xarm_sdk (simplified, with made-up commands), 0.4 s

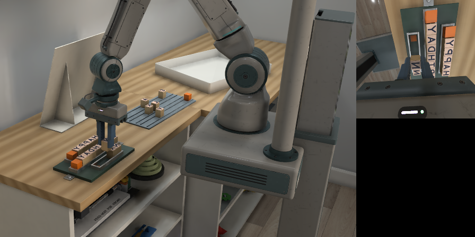R 407 179 874, 1 0 -100, 99 -13 1, 21. Base. Camera -176 1294 1505, 29 -87 -40, -94 -34 5
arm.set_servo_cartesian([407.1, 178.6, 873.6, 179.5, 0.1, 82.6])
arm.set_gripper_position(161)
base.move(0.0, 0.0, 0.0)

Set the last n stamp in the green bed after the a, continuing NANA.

arm.set_servo_cartesian([405.1, 177.3, 854.1, 179.5, -0.1, 82.7])
arm.set_gripper_position(100)
base.move(0.0, -0.1, 0.0)
